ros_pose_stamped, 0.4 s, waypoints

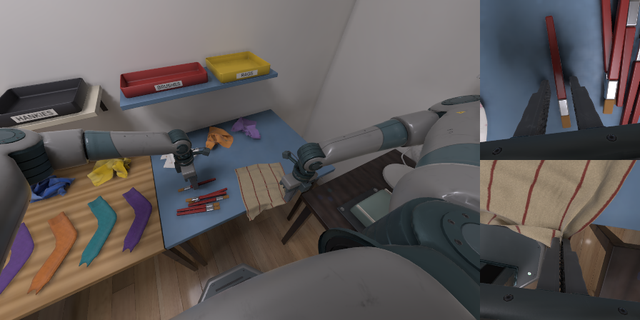R 347 -347 23, 0 6 -100, 4 -100 -6, 3. L 575 6 19, 0 0 -100, -100 1 0, 30. Base. Head -23 49. Camera 127 -32 652, 60 -25 -76, -38 -92 0
right_pose: {position: {x: 0.3470, y: -0.3467, z: 0.0231}, orientation: {x: -0.999, y: -0.021, z: 0.000, w: 0.031}}
right_gripper: {position: 0.0029}
left_pose: {position: {x: 0.5750, y: 0.0061, z: 0.0192}, orientation: {x: 0.703, y: -0.712, z: 0.000, w: 0.001}}
left_gripper: {position: 0.0302}
base: {forward: 0.0000, left: 0.0000, turn_left: 0.000}
head: {pan: -0.395, tilt: 0.858}

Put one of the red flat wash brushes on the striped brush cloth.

right_pose: {position: {x: 0.3479, y: -0.3466, z: 0.0231}, orientation: {x: -0.999, y: -0.021, z: 0.000, w: 0.031}}
right_gripper: {position: 0.0000}
left_pose: {position: {x: 0.5752, y: 0.0060, z: 0.0181}, orientation: {x: 0.703, y: -0.711, z: 0.000, w: 0.000}}
left_gripper: {position: 0.0242}
